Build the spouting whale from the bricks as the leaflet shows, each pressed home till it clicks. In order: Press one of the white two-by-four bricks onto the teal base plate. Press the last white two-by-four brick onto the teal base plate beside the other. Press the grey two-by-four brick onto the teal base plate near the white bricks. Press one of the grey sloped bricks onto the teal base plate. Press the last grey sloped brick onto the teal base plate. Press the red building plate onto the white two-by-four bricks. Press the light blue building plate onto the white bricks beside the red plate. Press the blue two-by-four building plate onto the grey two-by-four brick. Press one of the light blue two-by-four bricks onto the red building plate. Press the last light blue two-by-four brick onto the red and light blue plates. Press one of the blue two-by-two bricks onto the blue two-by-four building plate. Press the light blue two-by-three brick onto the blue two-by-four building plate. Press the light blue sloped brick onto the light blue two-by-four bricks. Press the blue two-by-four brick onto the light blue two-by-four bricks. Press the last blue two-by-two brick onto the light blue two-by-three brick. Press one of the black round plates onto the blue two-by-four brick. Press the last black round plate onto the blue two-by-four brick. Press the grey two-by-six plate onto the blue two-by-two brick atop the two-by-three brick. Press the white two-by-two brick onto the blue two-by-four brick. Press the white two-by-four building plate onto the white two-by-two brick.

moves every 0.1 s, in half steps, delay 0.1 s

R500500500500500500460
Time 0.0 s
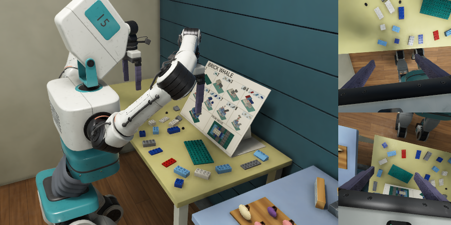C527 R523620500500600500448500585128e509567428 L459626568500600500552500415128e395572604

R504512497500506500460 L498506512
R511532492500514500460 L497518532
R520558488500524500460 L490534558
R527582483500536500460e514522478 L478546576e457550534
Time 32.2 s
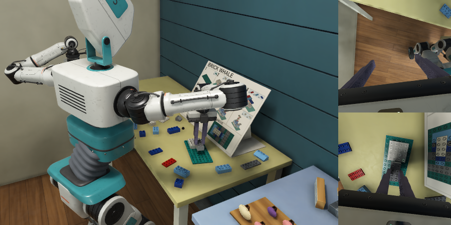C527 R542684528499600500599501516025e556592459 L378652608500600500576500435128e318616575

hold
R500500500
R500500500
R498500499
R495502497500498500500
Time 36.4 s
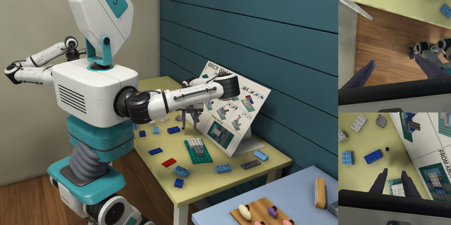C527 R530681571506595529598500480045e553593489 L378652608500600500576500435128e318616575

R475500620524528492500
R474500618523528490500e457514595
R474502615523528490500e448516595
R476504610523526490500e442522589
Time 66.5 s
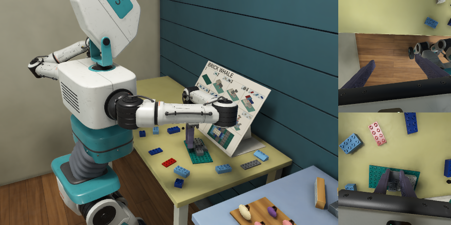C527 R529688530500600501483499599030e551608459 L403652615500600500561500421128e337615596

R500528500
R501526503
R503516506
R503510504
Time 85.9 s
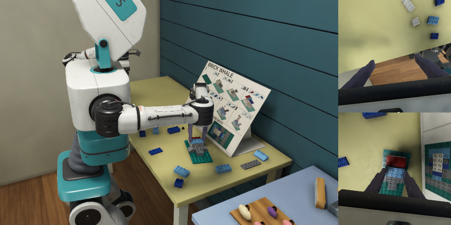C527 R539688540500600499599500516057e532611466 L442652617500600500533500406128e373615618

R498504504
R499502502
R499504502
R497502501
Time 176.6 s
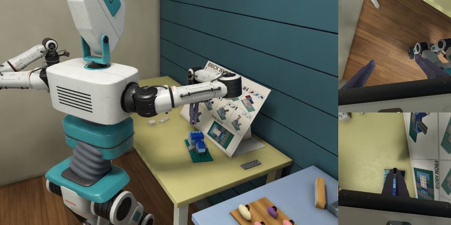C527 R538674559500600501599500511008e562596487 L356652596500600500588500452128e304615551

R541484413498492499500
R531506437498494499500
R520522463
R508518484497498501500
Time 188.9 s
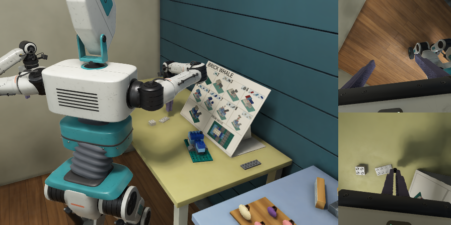C527 R506684613500600501586499551008e542601545 L337652579500600500596500472128e295615524

R510504442
R505506469
hold
hold
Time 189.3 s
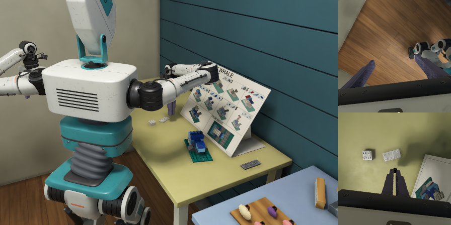C527 R508684602500600500587500550008e547600540 L337652579500600500596500472128e295616524

hold
B500500495
B500500483
B500500466
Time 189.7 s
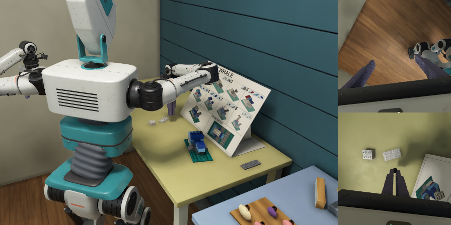C527 R509684602500600500587500549008e548600537 L338652580500600500596500471128e296616527

R503502499 L502500501 B500500451
R503502499500502500500 L504500502 B500500441
R501500498 B500500437
B500500439
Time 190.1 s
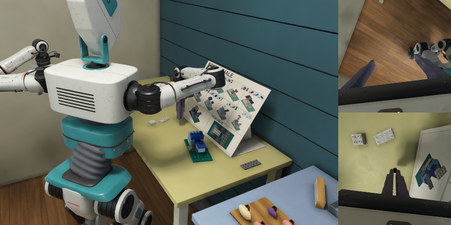C527 R525684587500600500594500534008e553600516 L352652593500600500590500456128e303615549

B500500447
B500500461
B500500478
R499500502 L498500499
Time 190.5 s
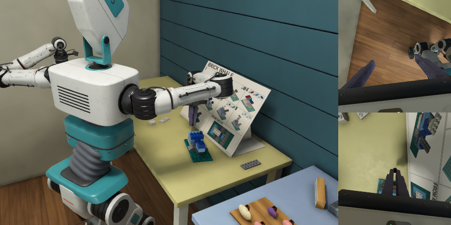C527 R537684572500600500598500520008e555600500 L367652602500600500583500443128e311615564

R498500504 L496500498
hold
hold
hold
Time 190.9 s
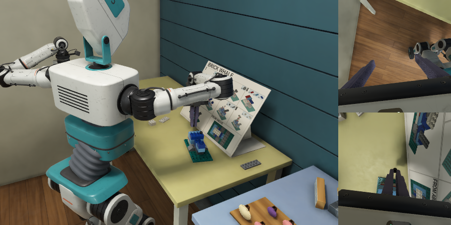C527 R537684572500600500598500520008e555600501 L367652602500600500582500443128e311616563

R499480493
R496458478
R491450448500502500500
R488456419
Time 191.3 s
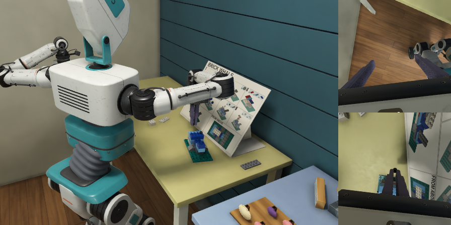C527 R537678568500600500598500520008e557597495 L367652602500600500582500443128e311616563

R486468402499502502500
R485484400
R488498419497502501500
R491508443497502501500
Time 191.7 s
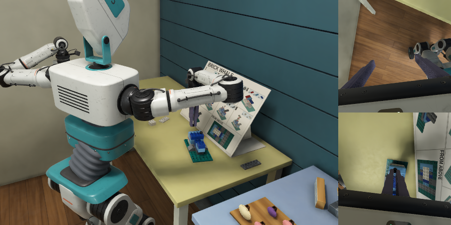C527 R534672548500600501598500518008e560596476 L367652602500600500582500443128e311616563

R495510470
hold
hold
hold
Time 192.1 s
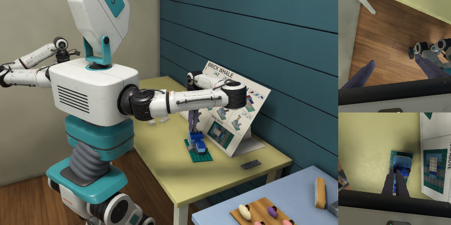C527 R533674542500600500598500517008e560597473 L367652602500600500582500443128e311616564

R500508500
R500514500
R500514500499500502500
R499512502
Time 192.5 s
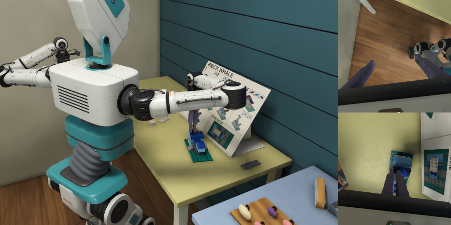C527 R533676542500600500598500518008e560598473 L367652602500600500582500443128e311616564

R499510502
R500508500500502500500e500496500
R499504497500508500500
R497502496500510500500
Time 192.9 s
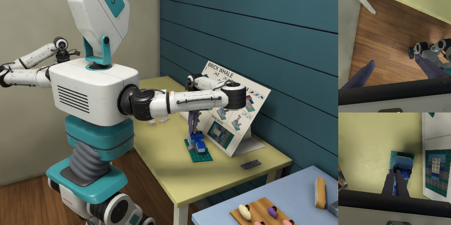C527 R533677543499600499599501516008e560598474 L367652602500600500582500443128e311616564

R501502498500494500500
R507502499500480500500
R505500503500496500500
R502500505500516500500
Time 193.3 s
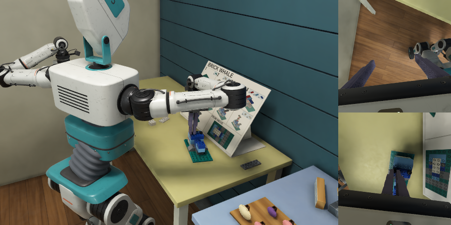C527 R534678542499600499598501519008e560598473 L367652602500600500582500443128e311616564

R497500505500504500500
R495500502500484500500
R496502498501490498500
R501504498500506500500
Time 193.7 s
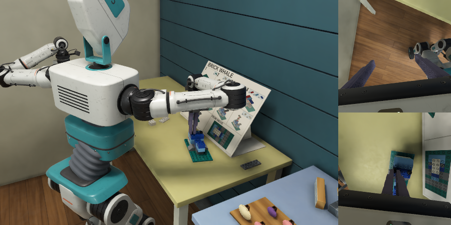C527 R533678543499600500598501521008e560598474 L367652602500600500582500443128e311616564

R502506496
R501508498
R501508498
R501510498
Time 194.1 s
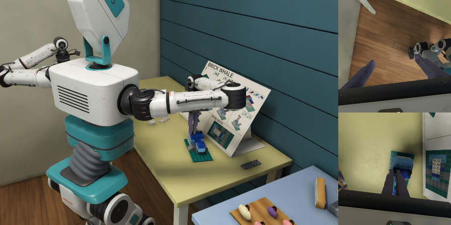C527 R533678543499600500598501518008e560598474 L367652602500600500582500443128e311615564

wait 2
R501504498
R501500498500500500510
R501500498500500500507
hold
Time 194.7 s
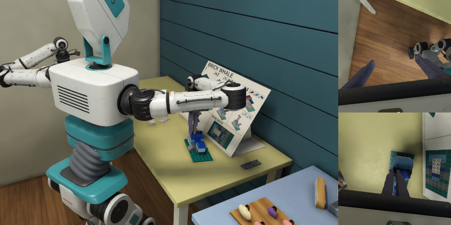C527 R533678543499600500598501518008e560598473 L367652602500600500582500443128e311616564

hold
R500496500
R501482489
R507468474500496500500
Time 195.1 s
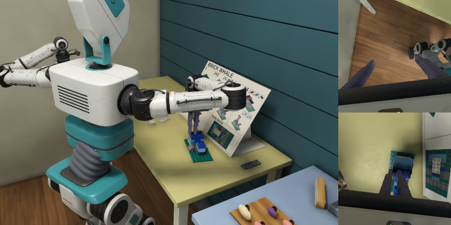C527 R533677542499600500598501518015e560598472 L367652602500600500582500443128e311616564

R523474444500492500500
R541490418500490500540
R561502410500490500540
R576510416498490499540
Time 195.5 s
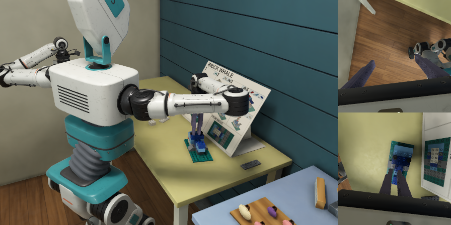C527 R542673526499600500597501524019e558601452 L367652602500600500582500443128e311616564

R586516427498490499540
R593518438498488499540
R600518447498488499534
R604520453500488500500
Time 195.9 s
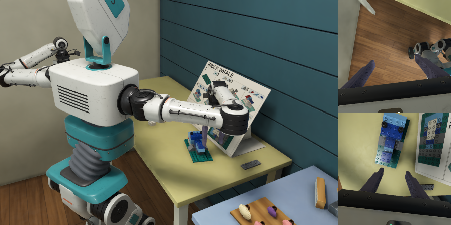C527 R563677512499600500595501533093e553605438 L367652602500600500582500443128e311616563

R606522461500488500500
R609522469499490497500
R609522478499490497500e508494523
R603522484499488497500e515490532 Le498496499
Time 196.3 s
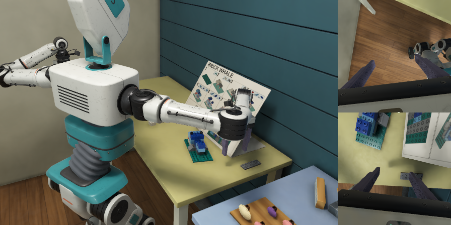C527 R584681505499600500592501539093e554605438 L367652602500600500582500443128e311615563

R581522493499490497500
R557518498501494498500 L500500500
R530510500
hold
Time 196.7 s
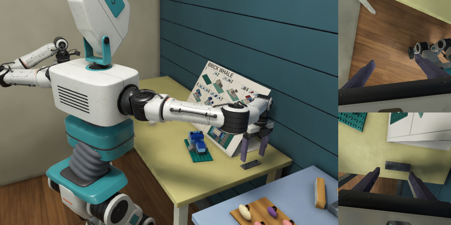C527 R600686503499600500589501545093e556604444 L367652602500600500582500443128e311615563

R501500503
hold
R499504502
R495520509499498497500
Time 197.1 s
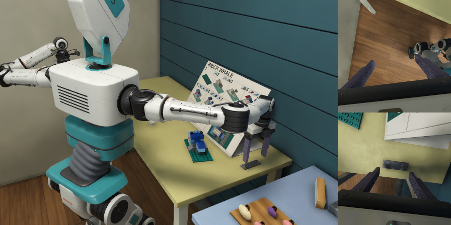C527 R600686504499600500590501545093e556604444 L367652602500600500582500443128e311615563

R494538515
R496546516500498500500
R496544512500498500500
R497526505
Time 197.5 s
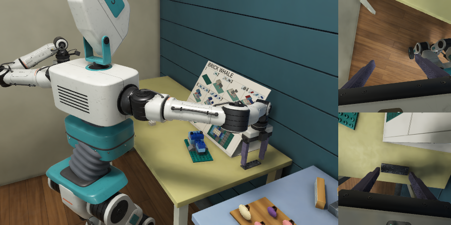C527 R599695507500600499589500546093e557606448 L367652602500600500582500443128e311615563

R500508500
hold
R500502500500500500460
R500502500500500500460
R500502500500500500460
hold
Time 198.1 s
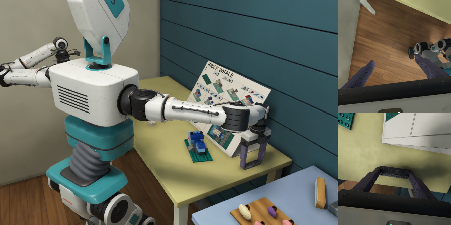C527 R599696507500600500589500546093e557606448 L367652602500600500582500443128e311615563

hold
R500504500500500500490
R500504500500500500490
R500504500500500500490
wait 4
R495482497500502500500
R484460496500504500500
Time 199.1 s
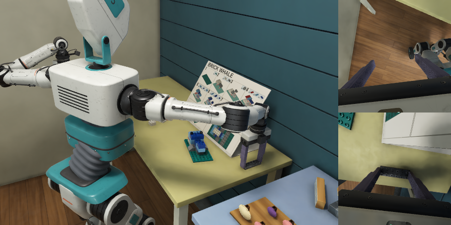C527 R598696507500600499589500546089e557606447 L367652602500600500582500443128e311615563

R453446495500508500500
R423446496500512500500
R405452495500514500500
R396460500499514502500
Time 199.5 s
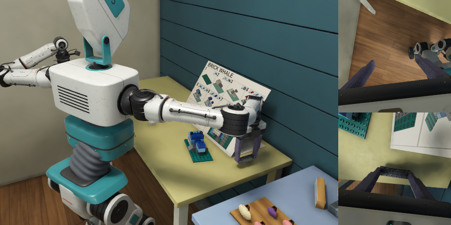C527 R586684506501600500592499540089e553605437 L367652602500600500582500443128e311615563

R391468506499514502500
R391470515501514503500
R392472525501514503500
R396476535498514504500
